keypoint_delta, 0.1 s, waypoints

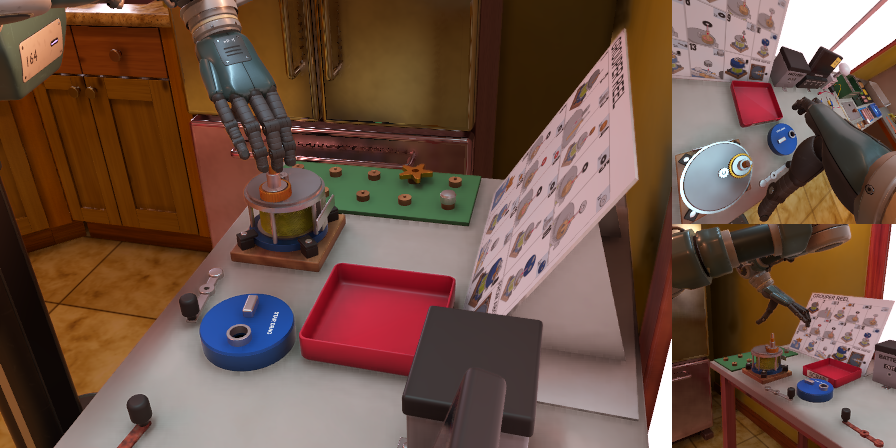R -118 360 789, 0 100 0, 46 0 -89, 96, tips 15 -35 108, 21 128 108, 4 129 110, -13 128 106, -29 119 90. Base. Camera 554, -3 52 85, 100 6 0

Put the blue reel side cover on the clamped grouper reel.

R498497487502499503502500503t500505504i500495504m500495504r500494506l501498502 B500500500
